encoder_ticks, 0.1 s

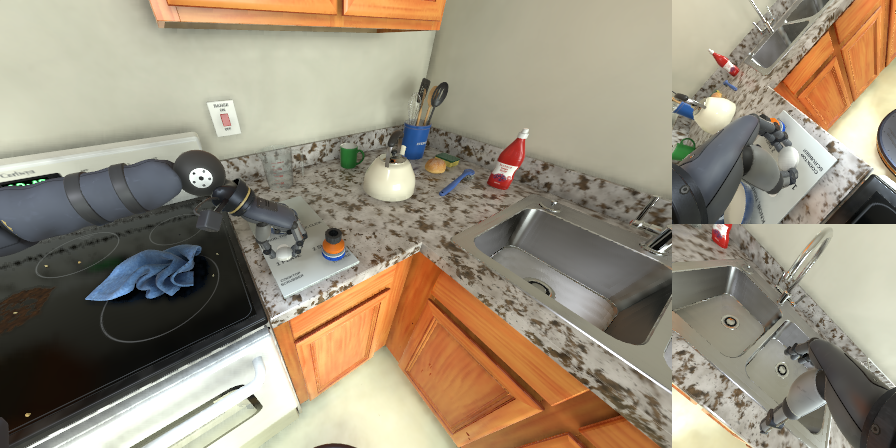R joints 99 121 -60 125 -99 98 -138, 252 -560 193, 0 0 -100, 71 -71 0, 96, tips 15 -12 123, 21 106 124, 4 106 125, -13 107 122, -28 104 102. L joints 104 57 -97 113 110 -56 -18, 475 145 88, 0 0 -100, -34 94 0, 31, tips 15 -22 124, 24 -68 125, 6 -69 125, -10 -41 58, -21 -40 53. Torso joints 646. Base. Head 4 39. Camera 135 7 448, 78 5 -63, 7 -100 0
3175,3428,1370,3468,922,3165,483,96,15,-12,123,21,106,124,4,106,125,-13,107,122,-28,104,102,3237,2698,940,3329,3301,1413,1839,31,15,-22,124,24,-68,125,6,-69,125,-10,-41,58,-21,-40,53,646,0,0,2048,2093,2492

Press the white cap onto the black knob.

3175,3427,1368,3465,921,3164,482,96,15,-12,123,21,106,124,4,106,125,-13,107,122,-28,104,102,3287,2602,921,3296,3198,1431,2094,16,16,-36,121,23,-60,123,6,-62,123,-10,-41,57,-21,-41,52,646,0,0,2048,2092,2492
